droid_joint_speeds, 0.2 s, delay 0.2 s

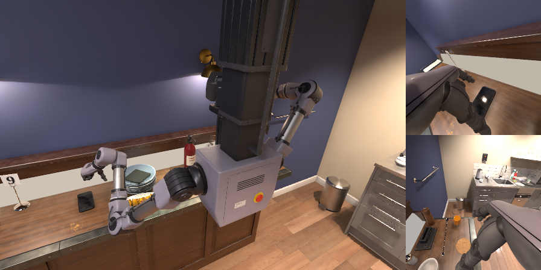R joints 1 147 118 -80 80 -27, 379 -441 376, 43 -16 -89, -41 -91 -4, 96, tips 15 -12 123, 26 105 124, 5 106 125, -16 106 122, -40 102 103. L joints 25 36 108 8 -100 60, 536 513 169, 21 -5 -98, -52 -85 -7, 69, tips 15 10 124, 26 -103 125, 5 -43 74, -11 -40 66, -27 -38 59. Torso joints 515. Base. Camera -523 451 864, 79 -44 -41, -47 -88 5

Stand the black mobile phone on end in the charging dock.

[0.00, 0.00, 0.00, 0.00, 0.00, 0.00, 0.00, 0.000, 0.000, 0.000, 0.000, 0.000, 0.000, 0.000, 0.000, 0.000, 0.000, 0.000, 0.000, 0.000, 0.000, 0.000, -0.18, -0.04, -0.20, -0.33, -0.06, 0.89, 0.29, 0.000, 0.000, 0.000, 0.000, 0.000, 0.000, 0.000, 0.000, 0.000, 0.000, 0.000, 0.000, 0.000, 0.000, 0.000, 0.000, 0.000, 0.000, 0.00]
